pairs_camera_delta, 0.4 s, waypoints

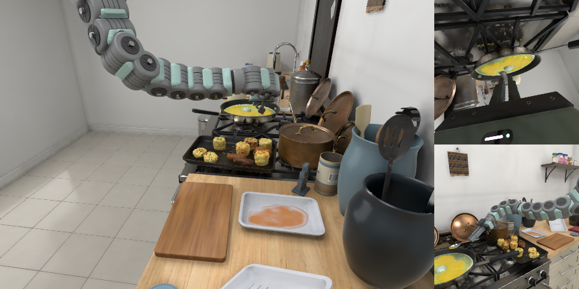R 187 -199 1250, -7 9 99, -100 -1 -7, 10. Base. Camera 503, 0 -90 -43

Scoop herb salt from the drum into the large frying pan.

position x=-11 y=-33 z=+23 rotation rx=-14.6 ry=-0.2 rz=+16.2 grip=-9 | base forward=+0 left=+0 turn_left=+0.0
